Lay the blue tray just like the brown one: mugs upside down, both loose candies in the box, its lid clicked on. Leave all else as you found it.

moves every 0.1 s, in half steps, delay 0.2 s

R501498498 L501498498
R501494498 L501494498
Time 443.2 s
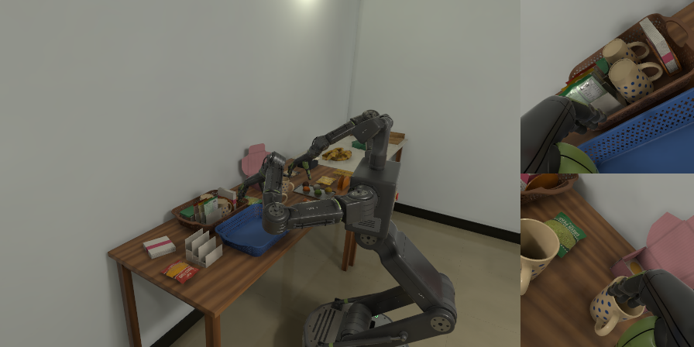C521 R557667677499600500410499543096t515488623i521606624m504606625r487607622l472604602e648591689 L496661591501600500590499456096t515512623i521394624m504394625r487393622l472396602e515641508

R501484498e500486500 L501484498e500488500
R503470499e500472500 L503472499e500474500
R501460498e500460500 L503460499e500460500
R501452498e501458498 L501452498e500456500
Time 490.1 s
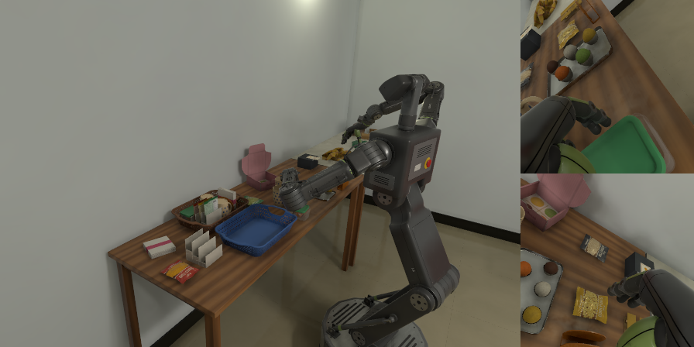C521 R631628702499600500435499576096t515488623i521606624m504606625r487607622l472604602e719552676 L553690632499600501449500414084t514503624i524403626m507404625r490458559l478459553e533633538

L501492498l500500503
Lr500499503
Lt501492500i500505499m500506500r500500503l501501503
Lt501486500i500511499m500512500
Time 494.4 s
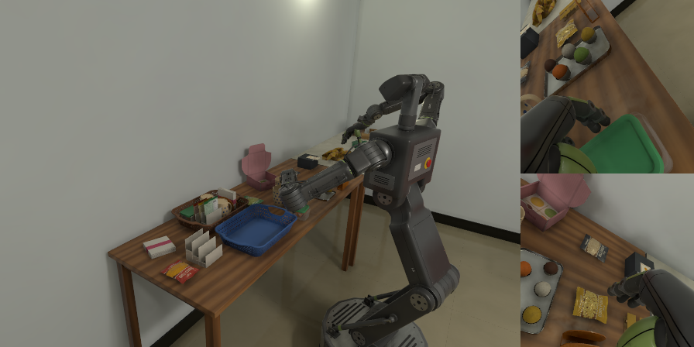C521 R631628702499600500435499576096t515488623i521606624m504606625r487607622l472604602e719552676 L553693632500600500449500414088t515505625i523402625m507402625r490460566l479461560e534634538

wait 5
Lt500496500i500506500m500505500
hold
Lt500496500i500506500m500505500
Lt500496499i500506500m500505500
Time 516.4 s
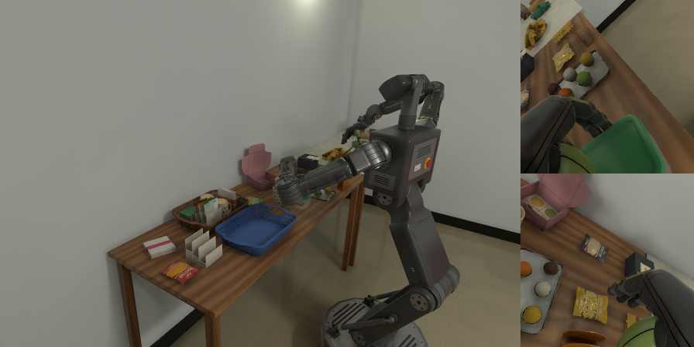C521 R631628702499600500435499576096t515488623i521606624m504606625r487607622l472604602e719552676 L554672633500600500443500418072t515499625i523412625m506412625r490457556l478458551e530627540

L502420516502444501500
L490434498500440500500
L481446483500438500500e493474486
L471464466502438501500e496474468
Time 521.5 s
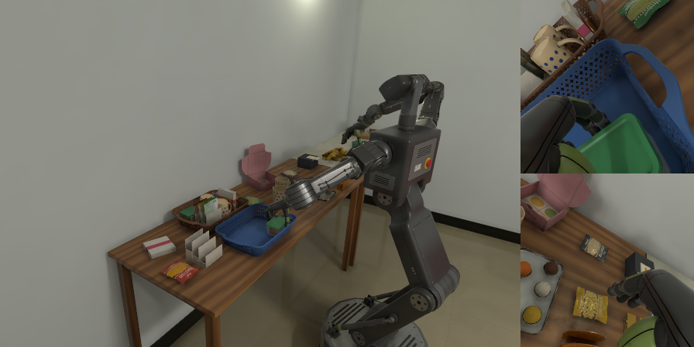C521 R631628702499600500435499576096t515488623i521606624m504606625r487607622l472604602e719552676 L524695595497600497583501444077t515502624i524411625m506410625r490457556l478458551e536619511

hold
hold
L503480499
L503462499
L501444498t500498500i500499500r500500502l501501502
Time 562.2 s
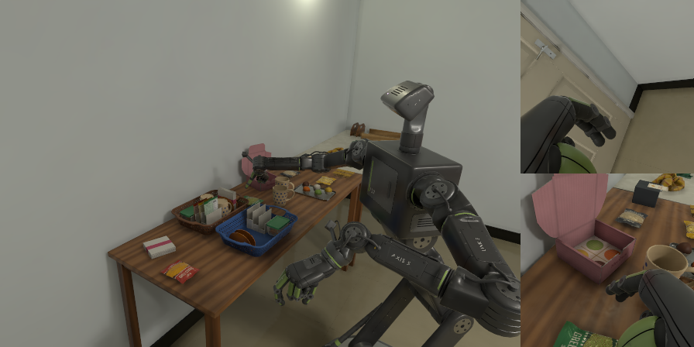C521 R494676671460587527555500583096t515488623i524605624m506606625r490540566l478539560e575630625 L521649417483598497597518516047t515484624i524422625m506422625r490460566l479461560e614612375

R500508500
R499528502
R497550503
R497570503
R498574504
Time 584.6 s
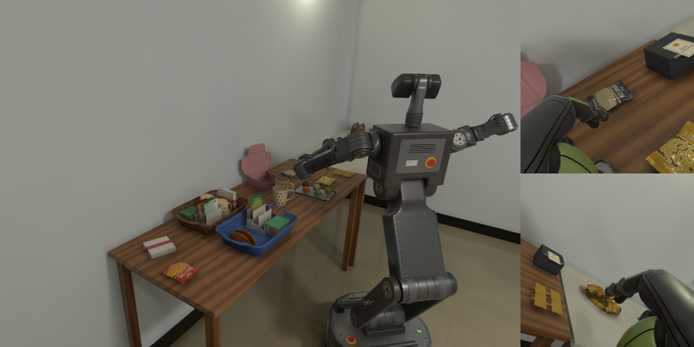C521 R714649717468582547453443567096t515490624i524603625m507603626r490541566l479539560e787582635 L597671730519593531569510429096t515513623i524395624m506394625r490460566l479461560e559642636

L514540523505480487500
L502524510
L498508499501496498500
hold
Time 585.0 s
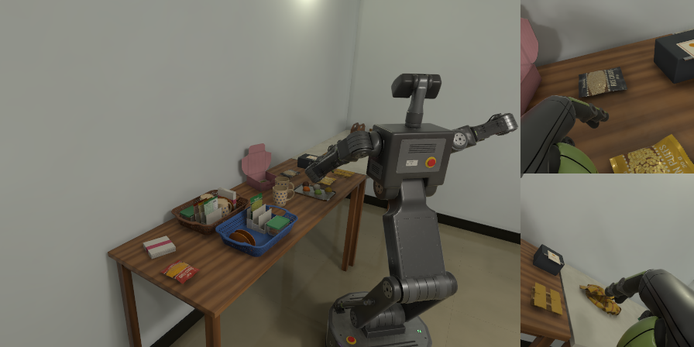C521 R714649717468582547453443567096t515490624i524603625m507603626r490541566l479539560e787582634 L604682740525588541585500447096t515513623i524395624m506394625r490460566l479461560e573648642

hold
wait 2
L498496499
L497496501
hold
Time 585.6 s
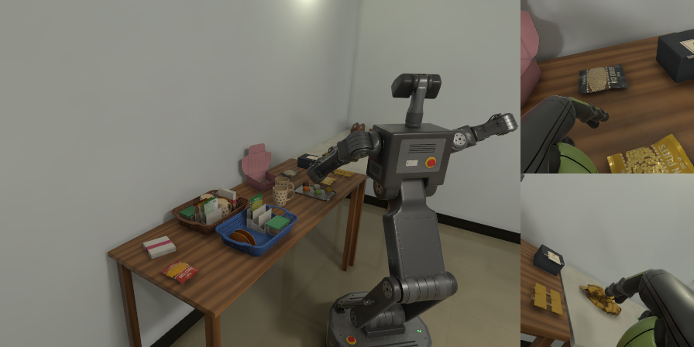C521 R714649717468582547453443567096t515490624i524603625m507603626r490541566l479539560e787582634 L604683741525588541586500449096t515513623i524395624m506394625r490460566l479461560e574649642

hold
hold
L510508513
L523520529
L533538540
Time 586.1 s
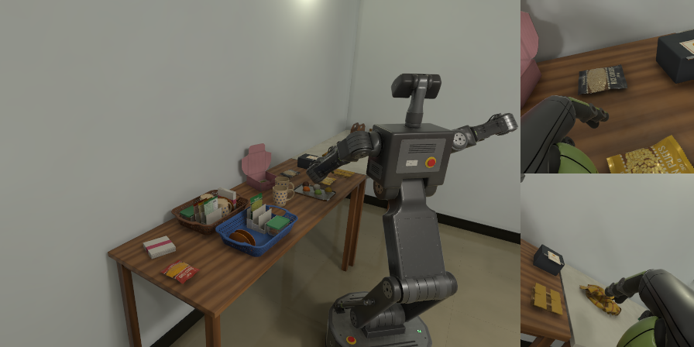C521 R714649717468582547453443567096t515490624i524603625m507603626r490541566l479539560e787582635 L604683741525588541586500449096t515513623i524395624m506394625r490460566l479461560e576649643

L534550542501502498500
L523556529e542496519
L507554509502500501500e525502508
L498546499
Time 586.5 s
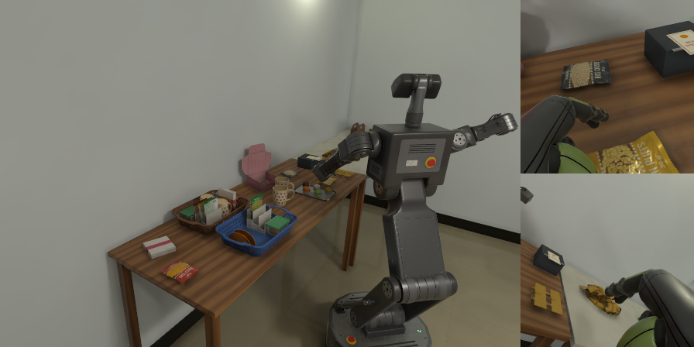C521 R714649717468582547453443567096t515490624i524603625m507603626r490541566l479539560e787582635 L612692750526588541585499448096t515513623i524395624m506394625r490460566l479461560e586648648

L497536497
L499528497
L499520497
L499510497
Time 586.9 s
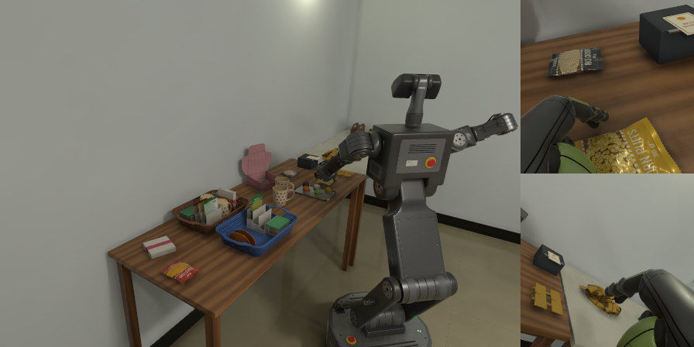C521 R714649717468582547453443567096t515490624i524603625m507603626r490541566l479539560e787582635 L612702750525587542585500448096t515513623i524395624m506394625r490460566l479461560e589649648

hold
hold
L499498497
L499496497t500489502i500505501m499507501
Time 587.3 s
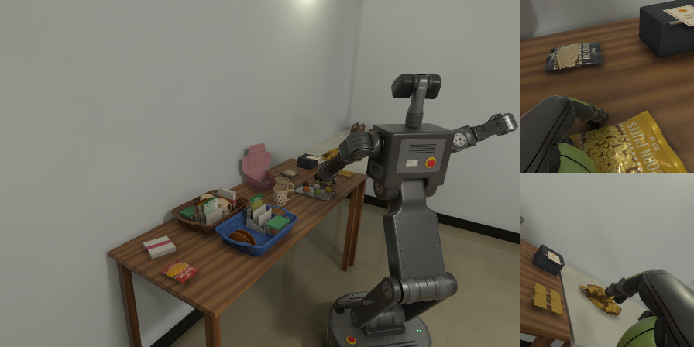C521 R714649717468582547453443567096t515490624i524603625m507603626r490541566l479539560e787582635 L612704750525587542585501448096t515513623i524395624m507393625r490460566l479461560e589650648

Lt500483502i500512501m499513501
Li500513500m500513500
Lt500489500i500511500m500512500
Lt500492500i500510500m500512500
Lt500496499i500506500m500505500
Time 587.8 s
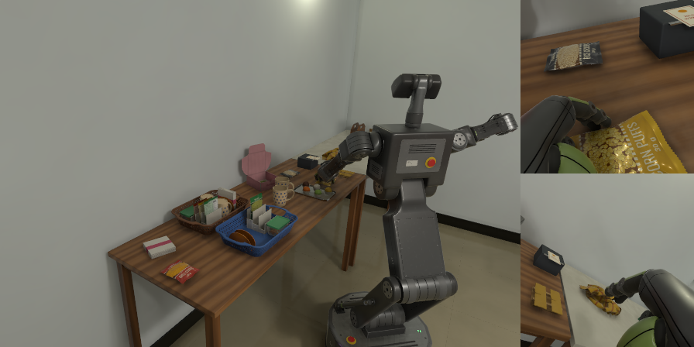C521 R714649717468582547453443567096t515490624i524603625m507603626r490541566l479539560e787582635 L612704750525587542585501448076t515497625i524407625m506405625r490460566l479461560e589650648

Lt500496500i500505500m500505500
Lt500500499i499500500m500501500
Lt500497500i500501500m499502500r500500498l500500499
Ll500499498
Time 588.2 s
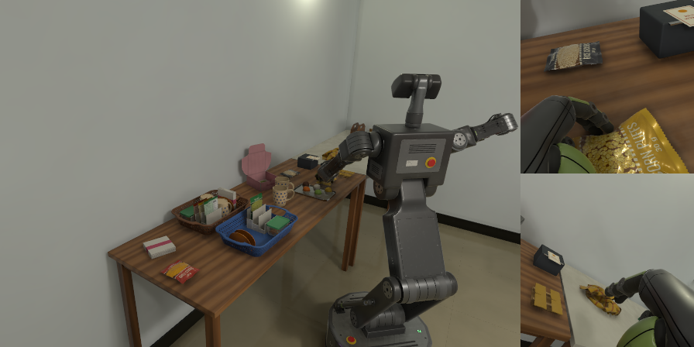C521 R714649717468582547453443567096t515490624i524603625m507603626r490541566l479539560e787582635 L612704750525587542585500448065t515493624i524414625m507411625r490460566l479461560e589650648

Li500502500r500500497
Lt500497500m500503500r500499498l500499498
Li500502500
L499496497
L499484497t500497500i500502500r500500499
L498470499i500502500m500502500
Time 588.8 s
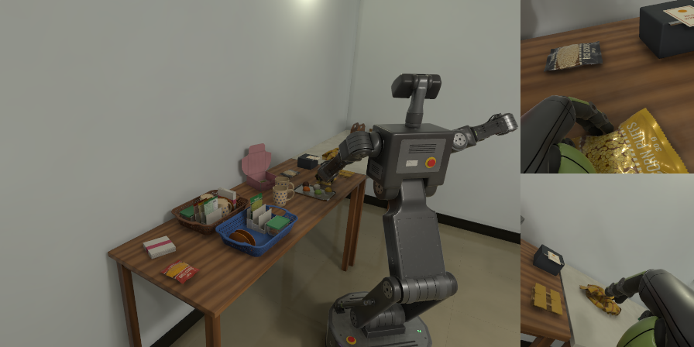C521 R714649717468582547453443567096t515490624i524603625m507603626r490541566l479539560e787582635 L612704750525587542585500448063t515491624i524414625m507412625r490459563l479460557e589650648

L498448499i500502500
L500432496499502502500t500497500i500502500m500502500
L509416489499510513500i500502500e475480507
L520412482501520524500m500502500e476476512
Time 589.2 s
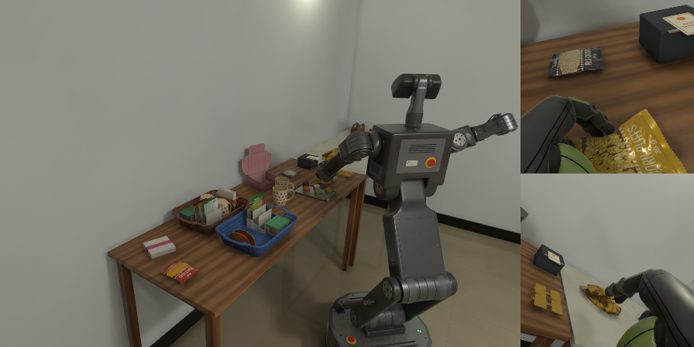C521 R714649717468582547453443567096t515490624i524603625m507603626r490541566l479539560e787582634 L612698750525587542585500448061t515490624i524415625m507414625r490459563l479460557e588649648

L530422475501528535500
L536438471499532543500
L539446469501534546500r500500501
L542452466501536546500t500499500l500501501
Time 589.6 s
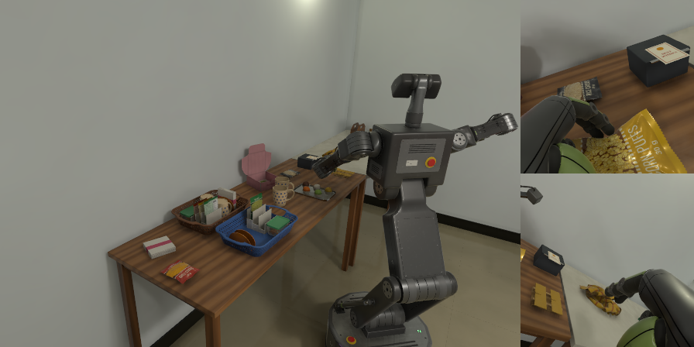C521 R714649717468582547453443567096t515490624i524603625m507603626r490541566l479539560e787582635 L615681747516591539577514437059t515489624i524416625m507415626r490459563l479460557e582645649

L543454464501536546500
L547456461498536547500r500500501e495474517
L550458458498536547500e499472519
L551460456501534546500e501474518
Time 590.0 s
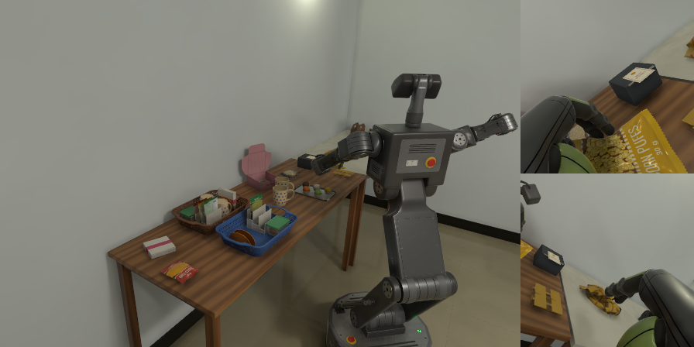C521 R714649717468582547453443567096t515490624i524603625m507603626r490541566l479539560e787582635 L625670739491592538545538419059t515490624i524417625m507415626r490460563l478461558e580640652

L553460457501534546500r500500501
L553462457499536545500l501500501
L551466456499536545500
L549468455499536545500
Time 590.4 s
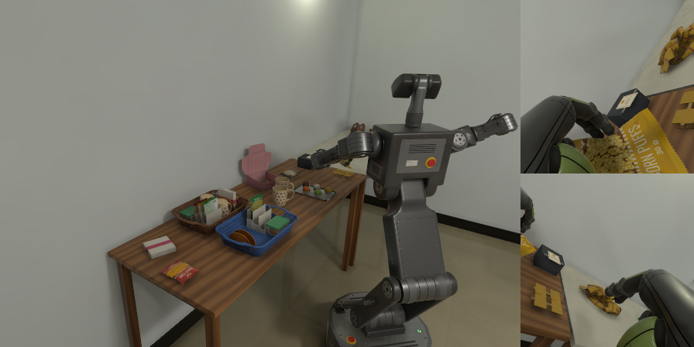C521 R714649717468582547453443567096t515490624i524603625m507603626r490541566l479539560e787582635 L634662732473586543512547413058t515490624i524417625m507415626r490460564l478461558e580636655

L548470457501536546500e512464522
L545472458501536546500
L542476461499534545500
L538478461499534545500
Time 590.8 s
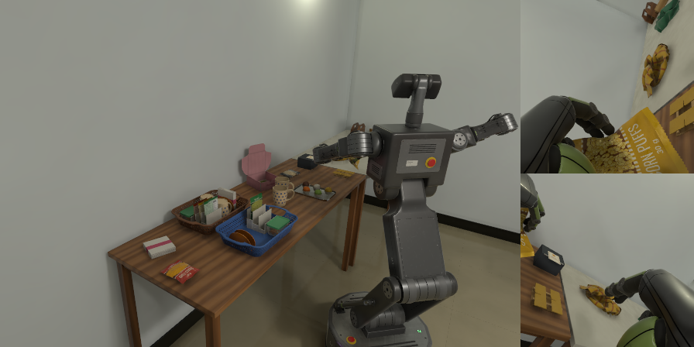C521 R714649717468582547453443567096t515490624i524603625m507603626r490541566l479539560e787582635 L646654722456572554467543416058t515490624i524417625m507415626r490460565l479461559e583627660

L534480464501536546500
L531484467499534543500e510458517
L524488473499526534500
L519490480500520526500
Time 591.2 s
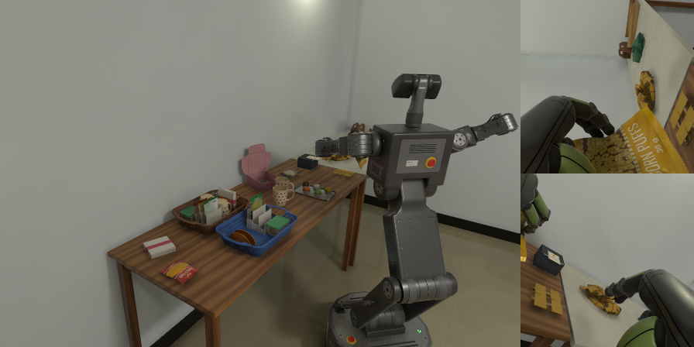C521 R714649717468582547453443567096t515490624i524603625m507603626r490541566l479539560e787582635 L653650716450558565438528427058t515490624i524417625m507415626r490460565l479461559e585622663

L511492489501512513500
hold
L496498498498500499500
hold
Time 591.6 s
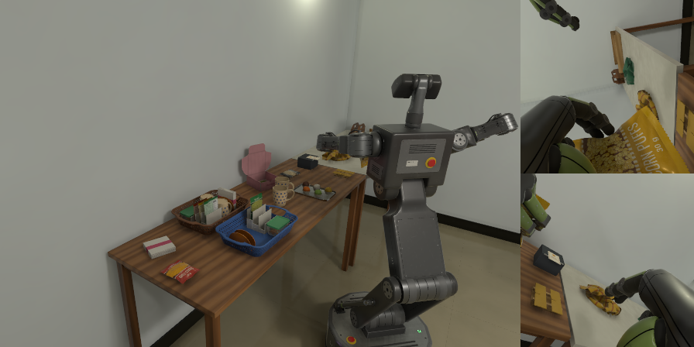C521 R714649717468582547453443567096t515490624i524603625m507603626r490541566l479539560e787582635 L658647712450547573423514438058t515490624i524417625m507415626r490460565l479461559e586616665

hold
hold
hold
hold
B499502500
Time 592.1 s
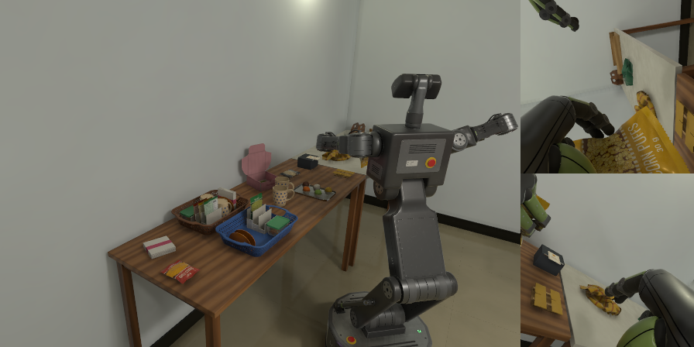C521 R714649717468582547453443567096t515490624i524603625m507603626r490541566l479539560e787582635 L657647713451548572423514438058t515490624i524417625m507415626r490460565l479461559e586616665

B497506501
B493513503
B490520506
B486526508
B483532509
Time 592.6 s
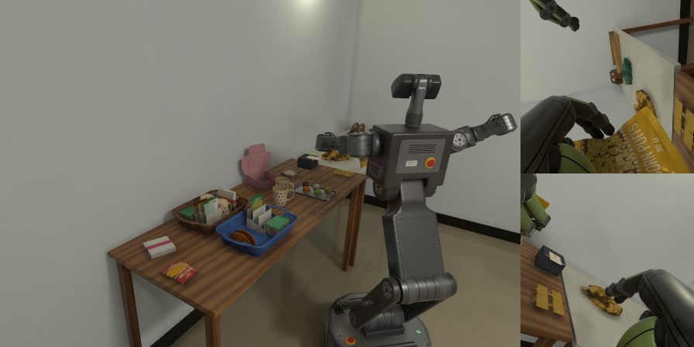C521 R711649715467582547453443567096t515490624i524603625m507603626r490541566l479539560e782581633 L654648711450548572423514437058t515490624i524417625m507415626r490460565l479461559e580616661

B481537510
B478542512
B476547514
B473551515
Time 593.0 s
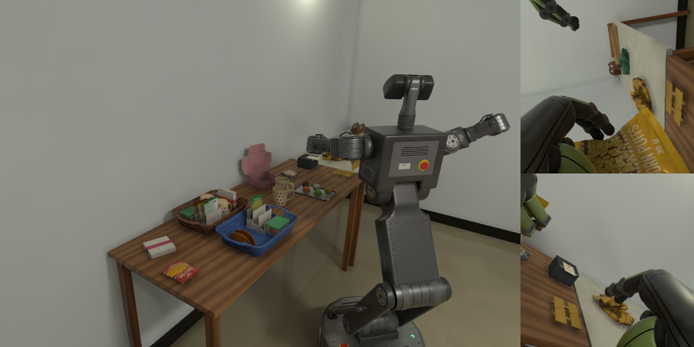C521 R696649707466582546451443566096t515490624i524603625m507603626r490541566l479539560e771581628 L639647702448548571425514436058t515490624i524417625m507415626r490460565l479461559e569616652

B471554515
B470557516
B469560517
B467563518
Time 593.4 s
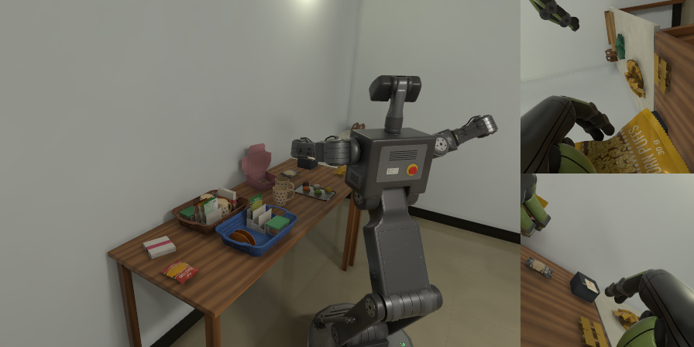C521 R668649692464582544448443564096t515490624i524603625m507603626r490541566l479539560e744581615 L612647683445548568428514432058t515490624i524417625m507415626r490460565l479461559e541616627

B466564519
B466564519
B466564519
B466564518
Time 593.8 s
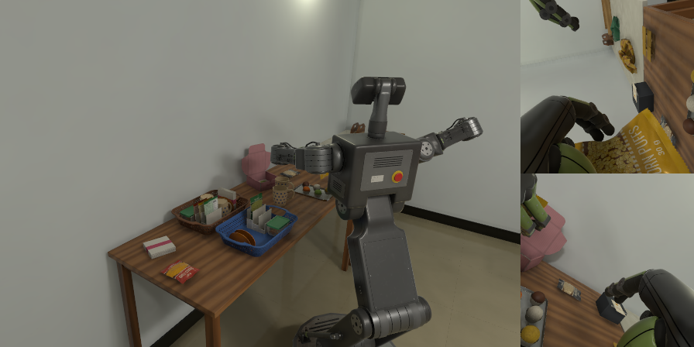C521 R638649674462582542445443561096t515490624i524603625m507603626r490541566l479539560e718581600 L582647662441548565432514428058t515490624i524417625m507415626r490460565l479461559e515616602

B466563518
B467561517
B469558517
B471556516
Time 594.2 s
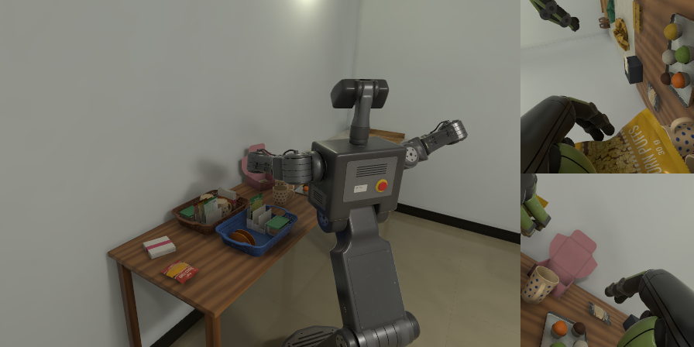C521 R612649656460582541442443558096t515490624i524603625m507603626r490541566l479539560e699582588 L557647641438548562435514425058t515490624i524417625m507415626r490460565l479461559e496616581

B473553515
B475549514
B477544513
B480538511
